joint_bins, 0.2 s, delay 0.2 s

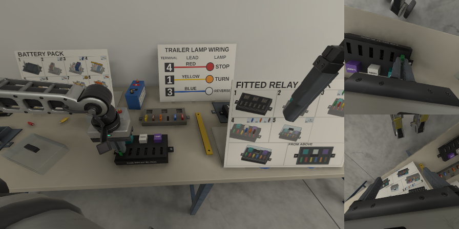R joints 137 44 -98 116 -49 97 -107, 308 -147 327, 0 0 -100, 0 100 0, 110. L joints 107 79 -123 138 -99 77 -99, 285 282 59, 0 0 -100, -39 92 0, 7. Torso joints 429. Base. Camera 118 29 448, 69 25 -68, 35 -94 0

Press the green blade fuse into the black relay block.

127 127 128 127 128 128 128 255 122 125 125 124 122 122 129 0 128 128 128 128
